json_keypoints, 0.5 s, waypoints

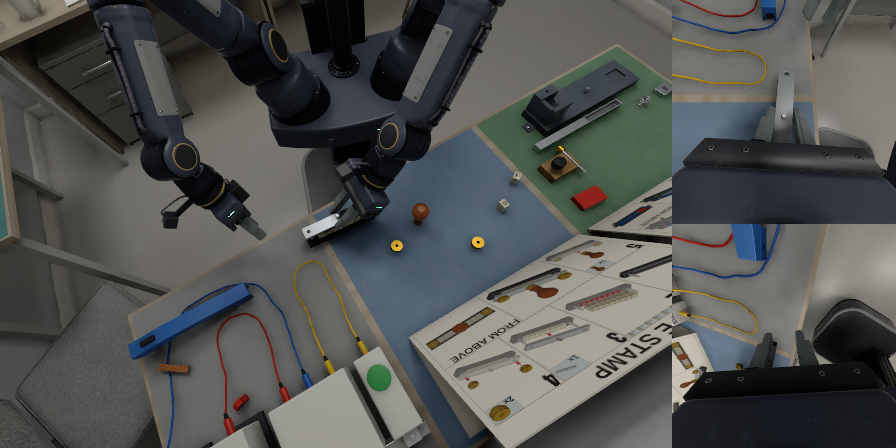R 434 -280 82, 25 29 -92, -80 -47 -37, 32. L 440 -102 67, 15 -63 -77, -97 -23 0, 25. Camera 734 -87 705, -40 -3 -92, 18 98 -12
{"right": {"points": [403.8, -314.3, 192.8, 455.1, -267.4, 91.5, 413.4, -292.1, 72.4]}, "left": {"points": [421.5, -26.8, 158.8, 417.6, -107.0, 66.8, 461.5, -96.5, 66.9]}}

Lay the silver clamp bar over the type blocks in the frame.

{"right": {"points": [403.9, -314.3, 192.8, 455.1, -267.5, 91.5, 413.4, -292.1, 72.4]}, "left": {"points": [422.5, -27.3, 156.0, 423.2, -107.1, 64.6, 458.2, -98.5, 64.5]}}
